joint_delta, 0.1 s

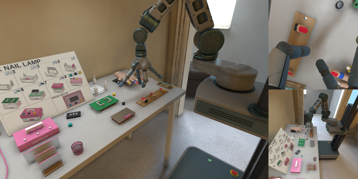R joints 20 -53 20 125 0 37 61, 479 115 93, -2 -1 -100, 88 -47 -1, 24, tips 0 -22 157, 124 0 138, 0 22 158, -124 0 138. Torso joints 580. Base. Camera -12 731 468, 59 -66 -46, -75 -66 -3

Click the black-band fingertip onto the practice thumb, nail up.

R452528476542491490794499t500500500i500500500m500500500r501500500 B500500500
